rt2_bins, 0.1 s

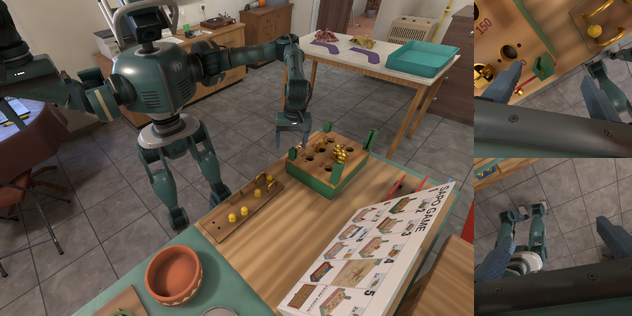R 329 -318 444, 0 0 -100, 0 -100 0, 110. L 493 283 165, 0 0 -100, -62 -78 0, 80. Base. Camera 954 -198 712, -64 36 -68, 54 84 -7

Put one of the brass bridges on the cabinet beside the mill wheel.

0 128 128 128 128 128 128 0 126 119 126 128 128 114 70 128 128 128
